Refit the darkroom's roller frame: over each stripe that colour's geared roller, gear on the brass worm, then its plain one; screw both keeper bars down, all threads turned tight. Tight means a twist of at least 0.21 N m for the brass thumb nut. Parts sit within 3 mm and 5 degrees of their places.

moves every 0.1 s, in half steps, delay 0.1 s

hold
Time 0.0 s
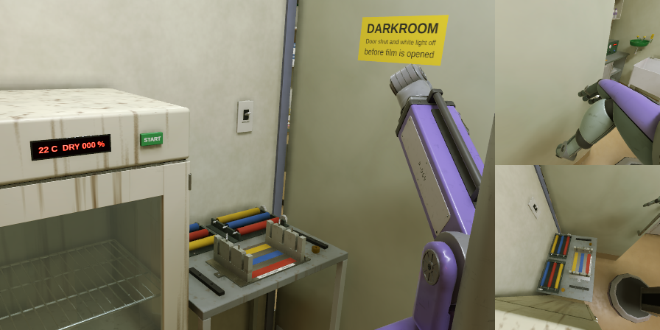C515 R627555531516577562597500475093t515490622i521603619m504605623r487605619l472601598e592532483

R502496499
R502490499e502490499
R500486500
R500490500e500490500
hold
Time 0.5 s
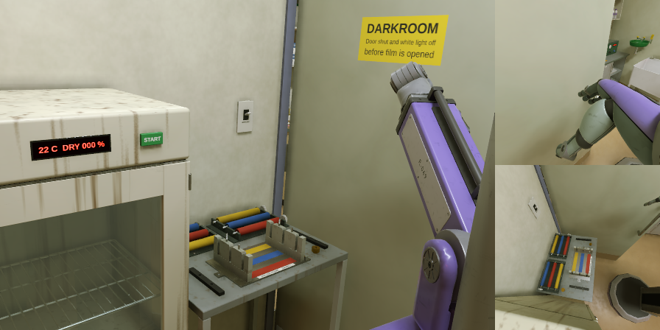C515 R627554531516577562597500475093t515490622i521603619m504605623r487605619l472601598e592531483

hold
hold
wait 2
Ri501500500r500495501l500499500
Rm501500500r500474502l501486506
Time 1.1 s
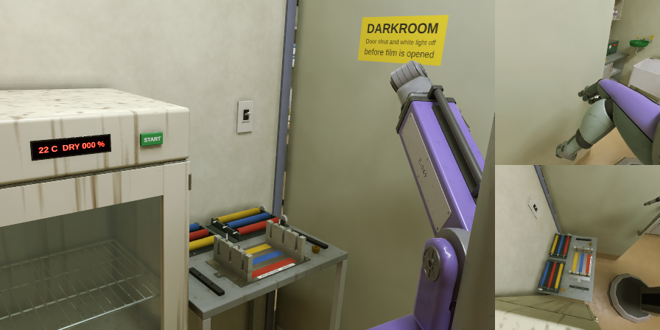C515 R627553531516577562597500475093t515490622i521603619m504605623r487605620l472601598e592531483

Ri502500500m502500500r501442488l504458504
Rm502500500r503437465l508440486
Rr504456462l508448469
Rr503482470l506472471
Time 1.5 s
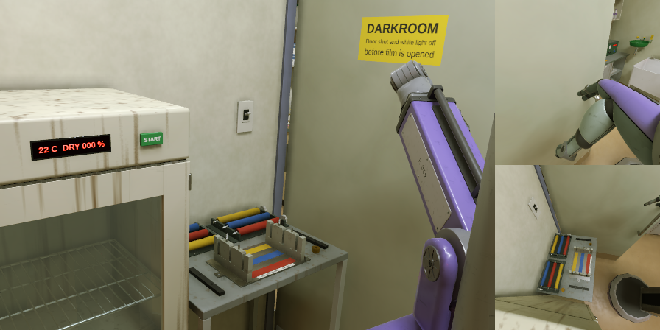C515 R627553531516577562597500475093t515490622i523603619m506605623r489541600l477549597e592531483

Rl503493484
Rl502498495
Rr500499498l501499497 B503501500
Rr500499498l501499497 B513504500
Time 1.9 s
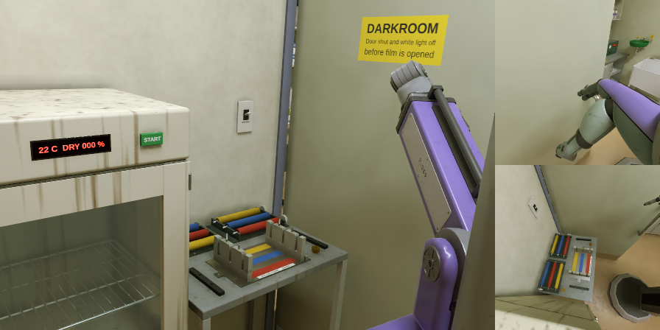C515 R627553531516577562597500475093t515490622i523603619m506605623r491532580l481533574e592531483

Rr500500498l501500498 B528508500
Rl501500498 B542511500
Rl501500499 B549513501
B550514501
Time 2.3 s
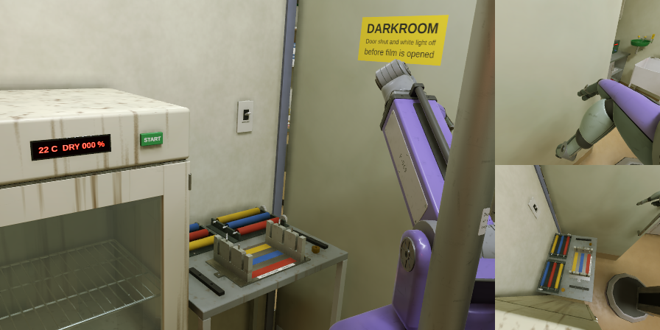C515 R618553541516577562597500475093t515490622i523603619m506605623r491531578l481532571e585531491

B546513500
B536510500
B521506500
hold
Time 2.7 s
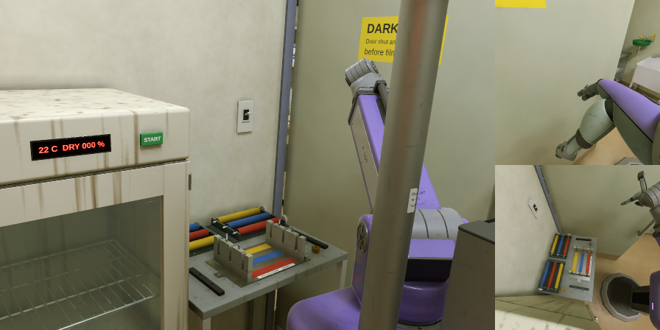C515 R605554554516577562597500475093t515490622i523603619m506605623r491531578l481532571e571531505

hold
hold
hold
hold
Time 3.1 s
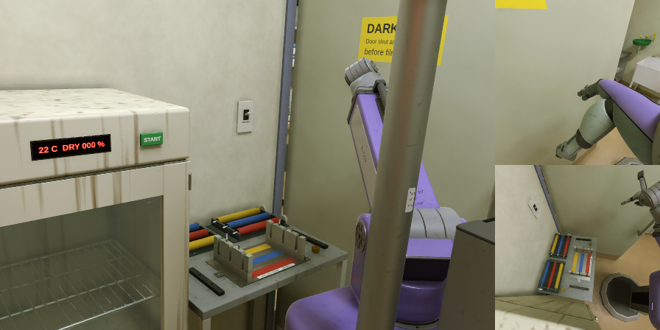C515 R605553554516577562597500475093t515490622i523603619m506605623r491532578l481532571e570531506

hold
hold
R490498510492494499500t500502500i500499500m500499500
R475500523479486495500t500505500i500496501m500495500
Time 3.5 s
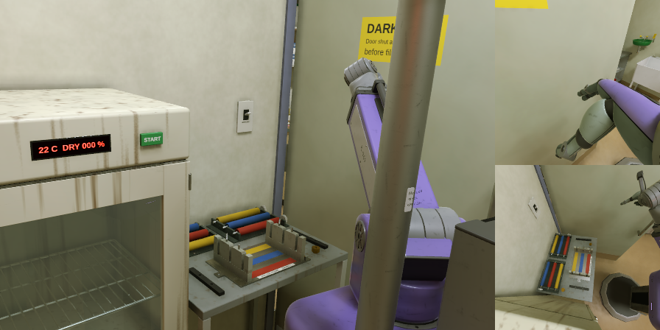C515 R605553554516577562597500476093t515490622i523603619m506605623r491532578l481532571e570531506

R456518541465474493500t500508500i500493502m500492500
R440540553457466491500t500510500i500491503m500490500
R431556562454458491500t500511500i500492503m500489500
R428562564455456493500t500511500i500491502m500489500
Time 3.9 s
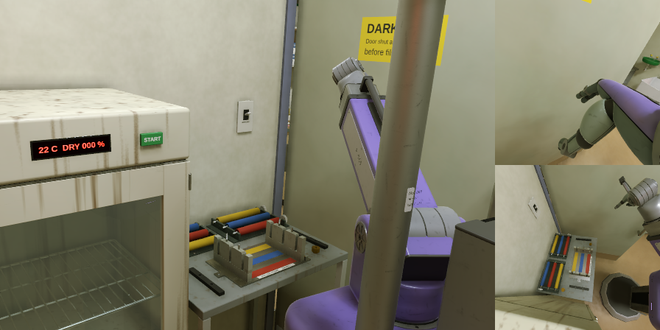C515 R595559562510589544599491495081t515500622i523595622m506596623r491532578l481532571e565530515

R428564564459452495500t500511500i500491501m500489500
R426562562463452497500t500509500i500490501m500489500
R426564562467452499500t500507500i500490500m500489500
R426562562473452500500t500505500i500490500m500490500
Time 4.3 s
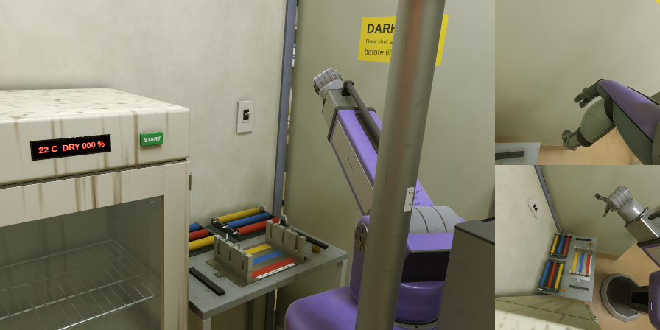C515 R580572574504598520595490529055t515512622i523584623m506582623r491532578l481532571e557535528

R428564561477450499500t500505500i500491500m500495500
R427564559481450501500t500506500i500497500m500496500
R425564561487450502500t500503500i500498500m500499500
R427562559490452503500t500504499i500494499m500494499r500499498l501500499
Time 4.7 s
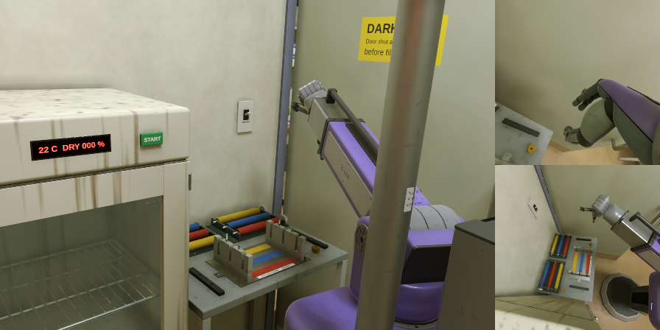C515 R565585586501600504580496560040t515519622i523575623m506574623r491532578l481532571e550543539

R427564559494450502500t500497500i500498500m500499500r500499500l501500500
R426564558497450502500t499500500r499500500
R426564558501450502500t500502500i500501500m500501500r500500501
R427562557504452502500i500501500m500501500
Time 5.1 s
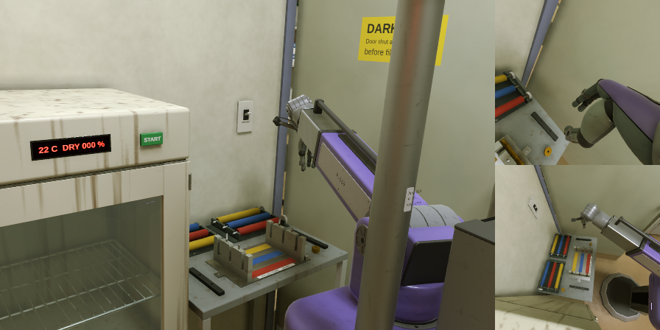C515 R551598598501600499556500583038t515519622i523572623m506572623r491531578l482532570e544552548

R427564557506452501500
R426564558507450503500t500501500r500500499
R426564558508450501500
R426562558511450502500
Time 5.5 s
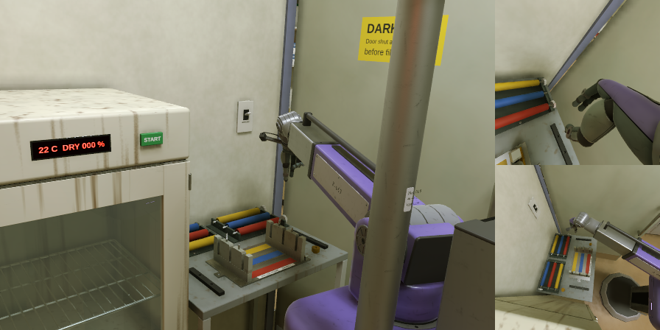C515 R536611609501600502525498597036t515522622i523573623m506573623r491531578l482532570e539563555

R427564557511450502500
R427562557511450502500
R427562557511452502500
R427562557511452502500
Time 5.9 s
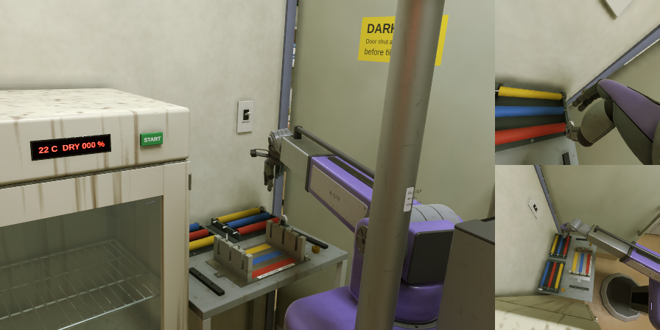C515 R521624621500600508492492599036t515522622i523573623m506573623r491531578l482532570e535576564

R427564557510450503500
R427564557510450503500
R432562556509452506500
R437564550507454507500
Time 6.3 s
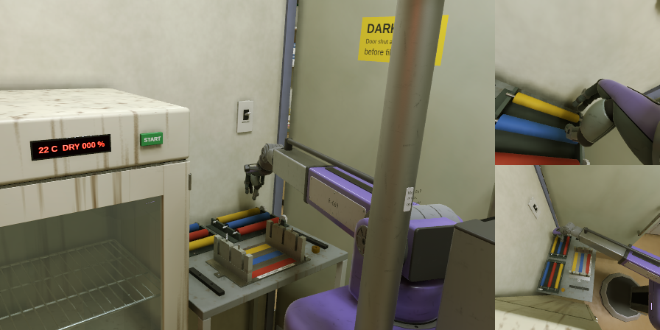C515 R506638632496599512460487591036t515522622i523573623m506573623r491531578l482532570e530588576

R457558536505462507500
R478550521503472505500
R495530506503484505500
R501512502
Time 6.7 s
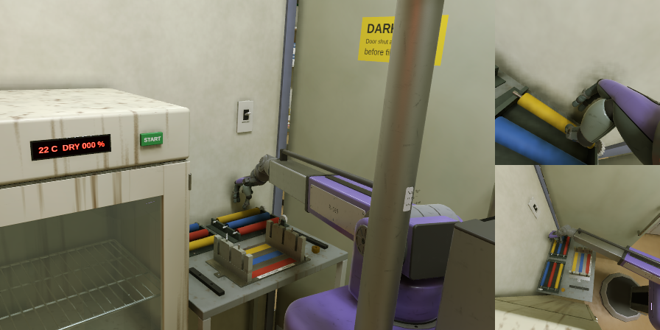C515 R498650639490599513439483577036t515522622i523573623m506573623r491531578l482532570e530602589

hold
R502498499500500500500
hold
R502506499
R502522499
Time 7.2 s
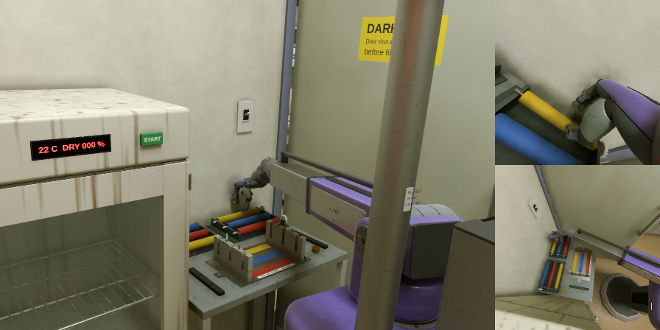C515 R498651639489598514438483577036t515522622i523573623m506573623r491531578l482532570e530603589

R500538500
R498544501
R498538504
R498530504
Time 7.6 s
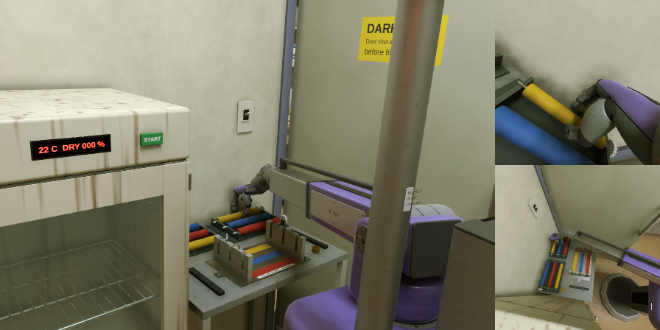C515 R498659640489598514439483577036t515522622i523573623m506573623r491531578l482532570e530610590

R498520501
hold
hold
hold
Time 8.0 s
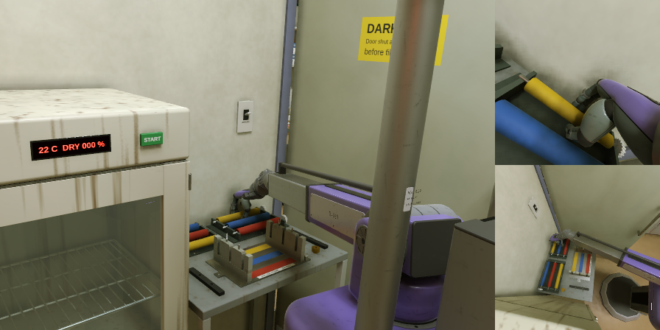C515 R497662640489598514439482577036t515522622i523573623m506573623r491531578l482532570e529612590

hold
hold
R503496498
R503494498
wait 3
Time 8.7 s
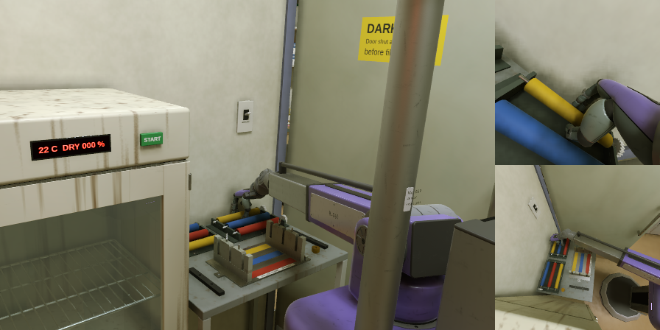C515 R498661640489598514439482577036t515522622i523573623m506573623r491531578l482532570e529612590

Rt500503500i500496500m500497500
Rt500505500i500494500m500495500
hold
Rt500504500i500494500m500495500
Rt500499500i500494500m500495500
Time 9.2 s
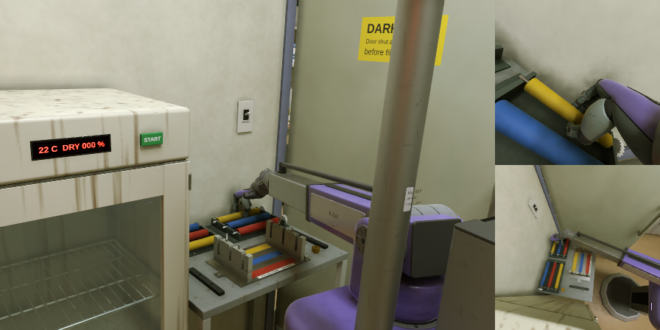C515 R498661640489598514439482577027t515525622i523567623m506568623r491531578l482532570e529612590

Ri500494499m500495500
Rt500505499i500497499m500499499
Rt501515496i499495499m500497498r500499497l501500498
Rt502523493i499491498m500493497r500499496l502499496
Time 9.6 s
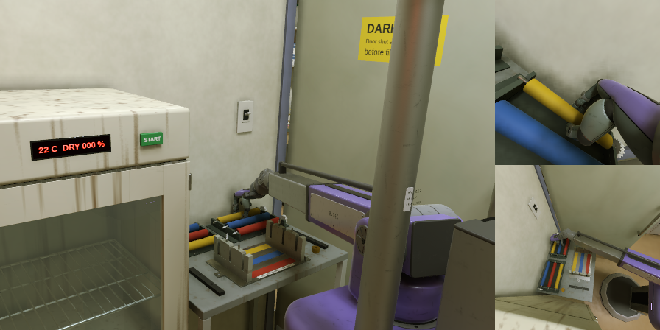C515 R498661640489598514439483577025t515525622i524564623m506565623r491531578l482532570e529612590

Rt502523492i499489497m500491496r500499496
R502484499t502521493i498487497m500490496r500499496l502499496
R500462500r500499496l501499496
R503444483505500504500r500499496l501499496
